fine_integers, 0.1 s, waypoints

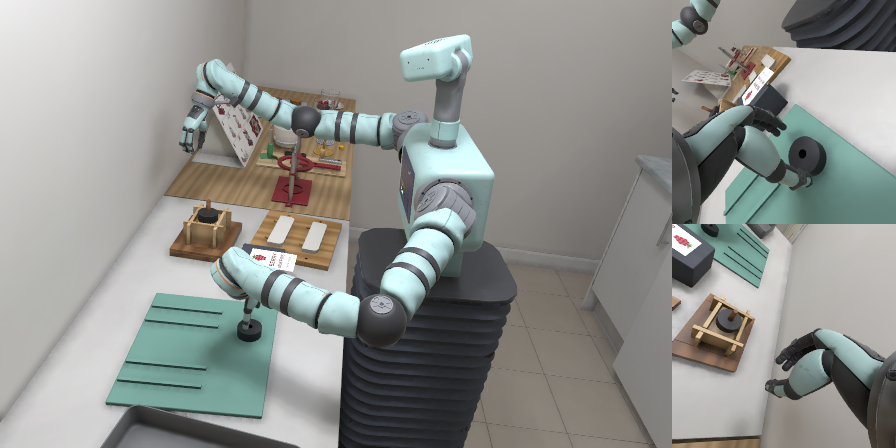R 653 -224 1086, -3 -14 -99, 50 86 -13, 24, tips 13 21 105, 18 58 105, 4 57 105. L 437 282 925, 0 0 -100, 16 99 0, 68, tips 13 1 104, 18 -79 105, 3 -80 105. Base. Camera 376 1251 1710, -8 -87 -48, -99 2 13
65315,-22390,108642,8052,30187,-2166,2427,1254,2058,10473,1801,5754,10517,350,5734,10520,43667,28208,92470,-2451,-31284,29,6751,1265,54,10424,1772,-7948,10505,292,-7965,10499,0,0,0

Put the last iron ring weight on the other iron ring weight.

65285,-22400,108692,8052,30189,-2159,2446,1238,2072,10472,1805,5774,10539,307,5760,10545,43668,28213,92266,-2270,-31314,27,6735,1309,86,10451,1767,-8012,10488,297,-8066,10550,-22,-38,3
